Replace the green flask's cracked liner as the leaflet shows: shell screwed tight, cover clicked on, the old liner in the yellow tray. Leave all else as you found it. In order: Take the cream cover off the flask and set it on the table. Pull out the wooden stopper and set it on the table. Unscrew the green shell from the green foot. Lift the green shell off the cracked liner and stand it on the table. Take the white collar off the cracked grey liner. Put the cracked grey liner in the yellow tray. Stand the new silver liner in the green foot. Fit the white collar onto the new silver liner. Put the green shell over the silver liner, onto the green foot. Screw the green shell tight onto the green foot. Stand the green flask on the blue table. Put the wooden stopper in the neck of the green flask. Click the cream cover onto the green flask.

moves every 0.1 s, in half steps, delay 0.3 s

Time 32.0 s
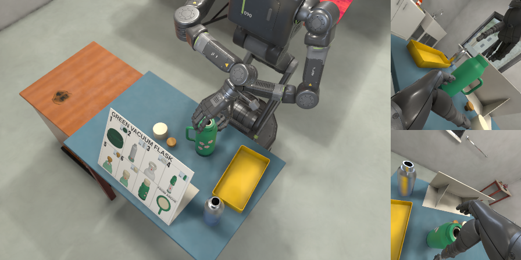C559 R522734397500600500411500454096t515488623i521605624m504607625r488607621l472604602e499688474 L523773432411509456456500590096t515513623i520395624m504393625r487393622l472396602e627761453

L491504527499492502500
L495500519
hold
hold
hold
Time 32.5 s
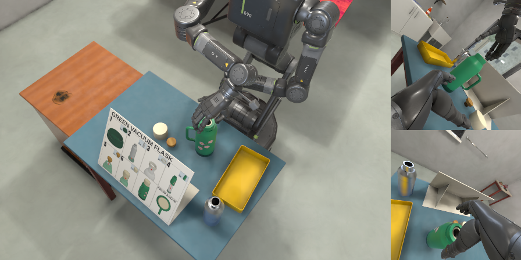C559 R522734397500600500411500453096t515488623i521605624m504607625r488607621l472604602e499688474 L521775441415507448448500585096t515513623i521395624m504393625r487393622l472396602e619765463

hold
L499498502
hold
Li501500500r500501500
Li502500500m501500500r500519501l500505503
Lr501552487l503533507
Li502499500m502500500r502561462l507560489
Lr503542447l507557460
Lr501514460l502528454
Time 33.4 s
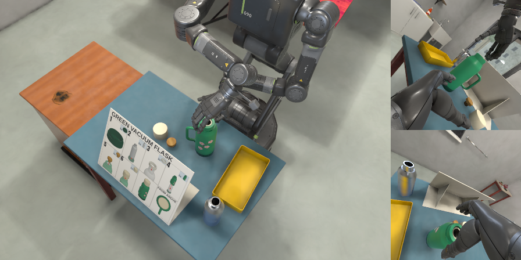C559 R522734397500600500411500453096t515488623i521605624m504607625r488607621l472604602e499688474 L521775442415507448448500585096t515513623i522395624m504393625r487399623l472397603e619765464

Ll501505472
Lr500500495l501499492
Lr500500498l501500498
Ll501500498
hold
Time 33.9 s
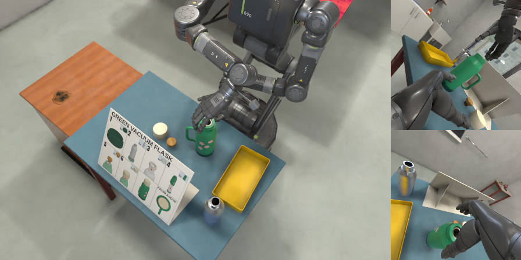C559 R522734397500600500411500453096t515488623i521605624m504607625r488607621l472604602e499688474 L520775442415507448448500585096t515513623i524394624m506393625r490460568l478461564e619765464

Ll500500498
hold
hold
Ll500499499
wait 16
R497498507498500499500
R492498517e480490509
R486500527497500497500e467482515
R483498530497500497500e460486521
